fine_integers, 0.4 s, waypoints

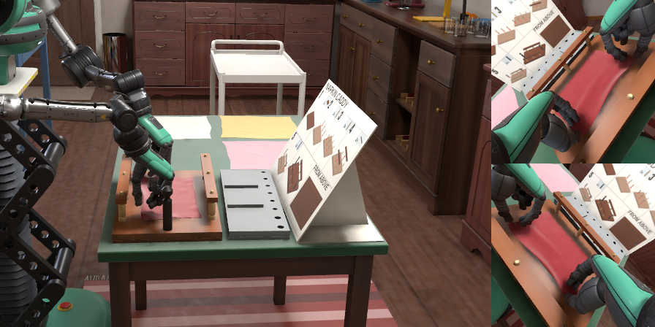R 346 -321 819, -23 2 -97, 92 34 -21, 12, tips 13 28 125, 21 56 125, 4 56 125, -10 38 59, -21 37 55. L 347 -125 817, -23 -2 -97, -91 35 21, 12, tips 11 -29 124, 21 -55 125, 4 -55 125, -10 -38 58, -21 -37 55. Base. Camera 385 -1682 1406, 12 93 -34, 99 -12 3
34598,-32070,81915,-16945,-23977,1804,1236,1265,2820,12451,2071,5558,12495,401,5553,12534,-979,3782,5879,-2120,3738,5475,34670,-12539,81668,16835,-24091,-1755,1156,1122,-2864,12364,2119,-5502,12512,423,-5537,12502,-1016,-3812,5822,-2131,-3732,5475,0,0,0

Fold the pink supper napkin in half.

35309,-31316,92112,-17555,-24443,1058,1233,1257,2808,12452,2069,5565,12495,402,5571,12543,-991,3787,5888,-2057,3716,5506,35526,-11706,91949,17227,-24614,-1017,1142,1114,-2852,12365,2123,-5521,12519,424,-5555,12511,-1029,-3765,5882,-2043,-3712,5502,-2,0,0
